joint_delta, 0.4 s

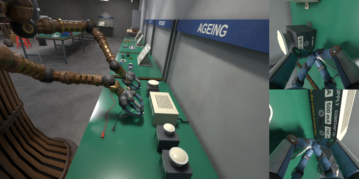R joints -82 55 98 113 132 48 -144, 738 -168 72, 68 -33 -65, 12 -83 54, 6, tips 0 -17 176, 6 -3 170, -2 8 171, -16 5 175. L joints 37 95 -126 105 -160 48 -30, 834 166 72, 75 -8 -66, -54 -64 -54, 5, tips 0 16 176, 6 3 170, -2 -9 171, -16 -6 176. Torso joints 297. Camera 468 -770 586, 29 83 -48, 95 -29 8

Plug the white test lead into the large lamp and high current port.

R505492496500520510486494t500513492i493503495m502490494r517486489 L506493506494498488488495t500484490i490497494m502512493r517514490
